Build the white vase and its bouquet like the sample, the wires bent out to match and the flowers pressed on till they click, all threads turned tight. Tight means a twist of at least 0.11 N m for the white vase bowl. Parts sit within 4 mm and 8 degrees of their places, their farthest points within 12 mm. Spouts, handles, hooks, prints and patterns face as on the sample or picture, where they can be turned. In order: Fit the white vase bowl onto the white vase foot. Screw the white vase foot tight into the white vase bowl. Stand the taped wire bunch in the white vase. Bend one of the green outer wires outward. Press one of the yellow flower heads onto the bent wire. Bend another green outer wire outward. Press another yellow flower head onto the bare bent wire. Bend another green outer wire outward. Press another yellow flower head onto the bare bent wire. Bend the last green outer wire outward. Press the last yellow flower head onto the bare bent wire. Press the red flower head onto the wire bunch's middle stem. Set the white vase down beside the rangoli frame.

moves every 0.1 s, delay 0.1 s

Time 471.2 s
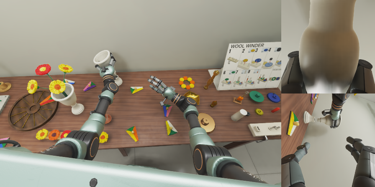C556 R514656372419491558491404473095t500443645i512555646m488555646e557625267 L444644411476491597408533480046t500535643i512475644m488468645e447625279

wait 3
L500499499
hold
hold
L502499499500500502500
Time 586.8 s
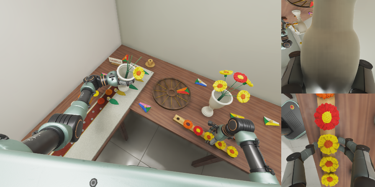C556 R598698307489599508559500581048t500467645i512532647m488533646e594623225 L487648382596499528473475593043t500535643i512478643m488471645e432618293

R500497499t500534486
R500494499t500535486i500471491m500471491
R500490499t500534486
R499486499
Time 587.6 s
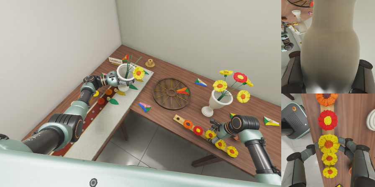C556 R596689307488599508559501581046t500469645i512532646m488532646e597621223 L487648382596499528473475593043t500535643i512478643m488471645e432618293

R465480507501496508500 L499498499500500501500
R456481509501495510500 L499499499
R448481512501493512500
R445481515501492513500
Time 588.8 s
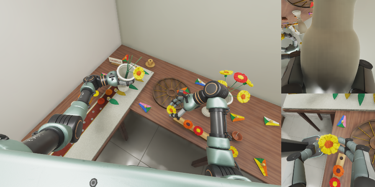C556 R538658333441581503527516595046t500469645i512532646m488532646e565630251 L487648382596499528473475593043t500535643i512478643m488471645e432618292

R469461542502493508500
R474460543501494507500
R479458543500495506500
R484457543499496505500
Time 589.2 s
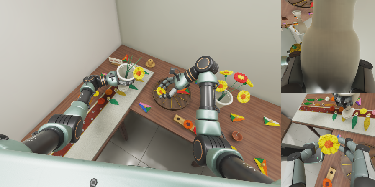C556 R525642351433574498515517597046t500469645i512532646m488532646e557621273 L487648382596499528473475593043t500535643i512478643m488471645e433618292

R489455543499497503500
R493457540499499502500
R496462534499500501500
R499468527499501500500
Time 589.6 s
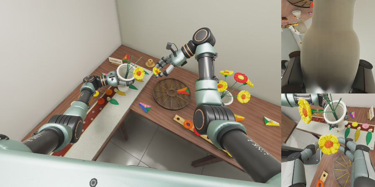C556 R520624369430571493510520597046t500469645i512532646m488532646e557604294 L487648382596499528473475593043t500535643i512478643m488471645e432618291

R501478517499501500500
R501485510
R501492504
R501497500500501500500
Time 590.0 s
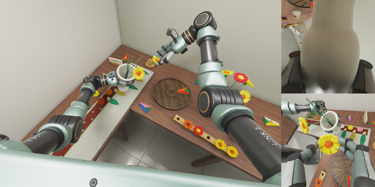C556 R520616377430571492511522597046t500469645i512532646m488532646e558592303 L487648382596499528473475593043t500535643i512478643m488471645e432618291

R501499498
hold
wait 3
R501499497 L501498498
hold
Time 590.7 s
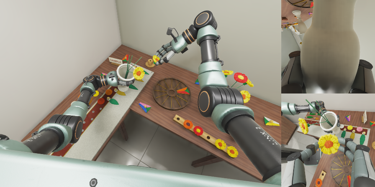C556 R520615377430571493512522597046t500469645i512532646m488532646e558591303 L487648382596499528473475593043t500535643i512478643m488471645e432618291

hold
hold
R497497499
R492493501
R484488503500500501500
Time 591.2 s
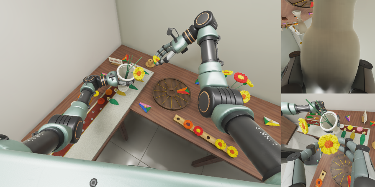C556 R520615377430571493512522597046t500469645i512532646m488532646e558591303 L487648382596499528473475593043t500535643i512478643m488471645e432618291

R479485504
R477484504
R477484504500500501500
R482490502
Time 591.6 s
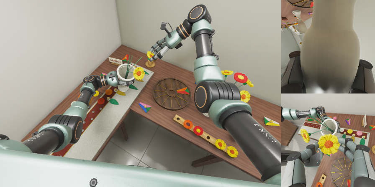C556 R512610379429570492511522597046t500469645i512532646m488532646e554586305 L488648382596499528473475593043t500535643i512478643m488471645e432618291

R488495500 L501498499
R492501498
R495503497
R496505497
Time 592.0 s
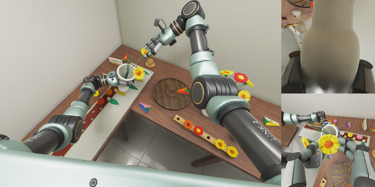C556 R506608380428569492511522597046t500469645i512532646m488532646e551584306 L488648382596499528473475593043t500535643i512478643m488471645e433618291

R495503497501500500500
R493501496501500499500
R492499496501500497500
R491499496501500497500
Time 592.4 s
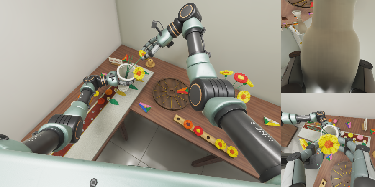C556 R503610380429570493511522597046t500469645i512532646m488532646e549585305 L488648382596499528473475593043t500535643i512478643m488471645e433618291

R491500495501501497500
R491503495501501497500
R491505495501500497500t500533487i500470490m500470490
R490508494501501497500
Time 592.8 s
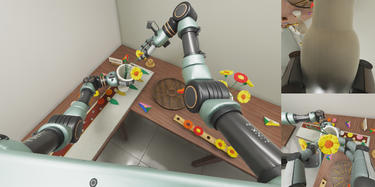C556 R500610379432573495513519597046t500469645i512532646m488532646e546586304 L487649381596499528473475593043t500534643i512478643m488472644e432618291

R490510493502501497500
R490511493501501497500 Lm500524494
R491510494500500498500t500535486i500472492m500472492
R493510494500500499500
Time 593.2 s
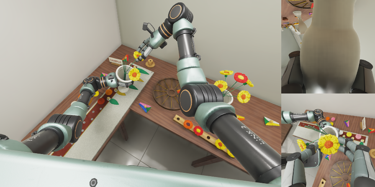C556 R497611378435576498515516598046t500469645i512532646m488532646e542588303 L486650381596498527473475593043t500535643i512478643m488471644e432618292

hold
R499507496498500501500
R502504498498499502500
R505501499498499503500
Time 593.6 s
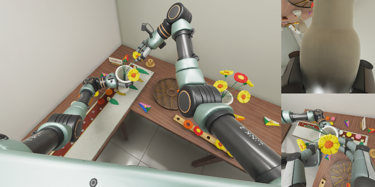C556 R497611378436576498515516598046t500469644i512532646m488532646e542588303 L486650381596497527473475593044t500536643i512478643m488471644e432617292

R508498500497499504500
R509496500497499503500
R509493499498499502500
R507493498
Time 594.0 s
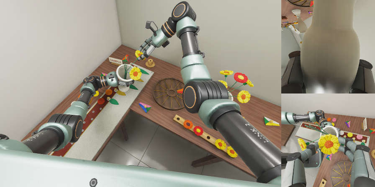C556 R500610379432573494513520597046t500469644i512532646m488533646e545585305 L487648381596497527473475593043t500534643i512478643m488471645e433618292

R505494498
R502495498
R501497498 L500499498
hold
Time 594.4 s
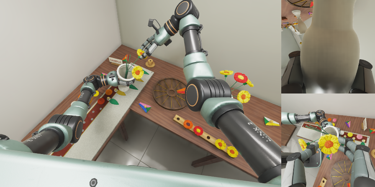C556 R501608379432573494512520597046t500469644i512532646m488533646e547584305 L488648382596499527473475593043t500534643i512478643m488471645e433618291

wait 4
R501498498
hold
hold
hold
R503499498499502501500 L502498500500498500500
R506499499497504501500 L504498502500497500500
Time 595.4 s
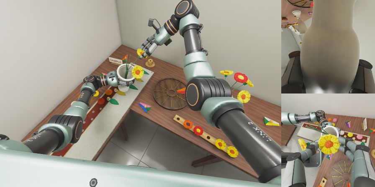C556 R501608379432573493512520597046t500469644i512532646m488533646e547584305 L488648382596499528473475593043t500534643i512478643m488471645e433618291

R510501501495508501500 L507497504499495499500
R513501503494512502500 L509496507499493498500
R515502503493515503500 L511497509498491498500
R514501503492516503500 L511497510498491498500
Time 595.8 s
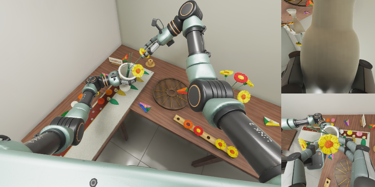C556 R505608381430571497523527594046t500469644i512532646m488533646e549586305 L490648384594497534466477591043t500534643i512478643m488471645e435619290

R514501503492516502500 L511497509498491498500
R513500503492516501500 L511497510498491498500
R511500502492516501500 L511497510498491498500
R511499501493517501500 L511497510498491498500
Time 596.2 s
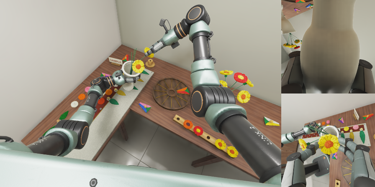C556 R510609383428569506543538582046t500469644i512532646m488533646e552591303 L494647389588495547453482587043t500534643i512478643m488471645e438621287

R510499501493517500500 L511497509498490497500
R509498501493517500500 L511497509498490497500
R508497501494516500500 L511497509498491498500
R507497501494516499500 L511497510498491498500
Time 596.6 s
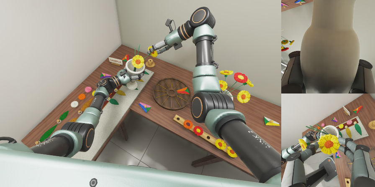C556 R515609385431570517562545564046t500469644i512532646m488533646e553596300 L499647394581493559441487580043t500534643i512478643m488471645e443622286

R506497502494517499500 L512497511498491497500
R505496502494517499500 L511497510497491497500
R504496501495516498500 L511497509497491498500
R503496501496515498500 L510497508498491498500
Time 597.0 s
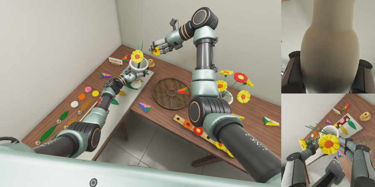C556 R518608387438573527576549543046t500469644i512532646m488533646e552599298 L503646400572492569431492572043t500534643i512478643m488471645e449621286

R502497500497511499500 L508497506499494498500
R501497500498507499500 L505497504499496499500
hold
R500499498500501500500
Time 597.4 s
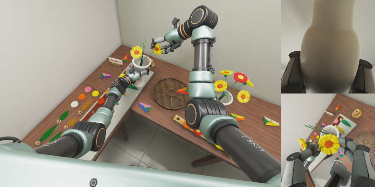C556 R519607388445576534583548527046t500469644i512532646m488533646e549600297 L506646403565492576424495565043t500534643i512478643m488471645e453620286

hold
hold
hold
hold
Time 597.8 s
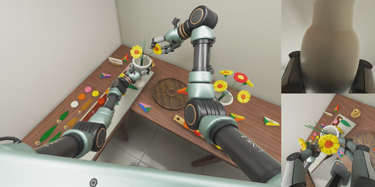C556 R519607388445576535584548526046t500469644i512532646m488533646e548600297 L506646403564492576424496564043t500534643i512478643m488471645e454621286

R499499499
R499500500
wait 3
Rt500518495i500485497m500485497
Rt500501500i500499500m500499500 L501498499
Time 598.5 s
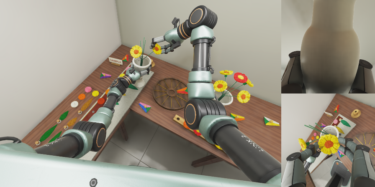C556 R519608388445576535584548526046t500469644i512532646m488533646e548600297 L506646403565492576424496564043t500534643i512478643m488471645e453621286

R499499498t500499500i500501500m500501500
Rt500498500i500503500m500503500
Rt500497500i500504500m500504500
Rt500494500i500505500m500505500
Rt500494500
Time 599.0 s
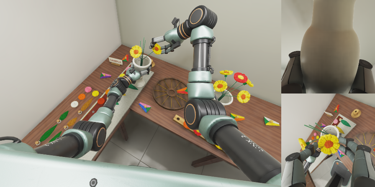C556 R519608388445576535584548526052t500466645i512535647m488536647e548600297 L506646403565492576424496564043t500534643i512478643m488471645e454620286

Rt500496501m500502500
hold
hold
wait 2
R502497498
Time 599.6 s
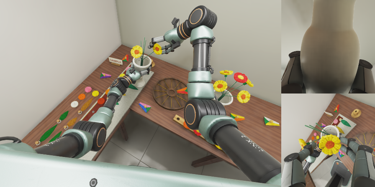C556 R519608388445576535584548526061t500460646i512539647m488539647e548600297 L506646403565492576424496564043t500534643i512478643m488471645e454620286

R504494497
R507489495
R510484493
R513481492
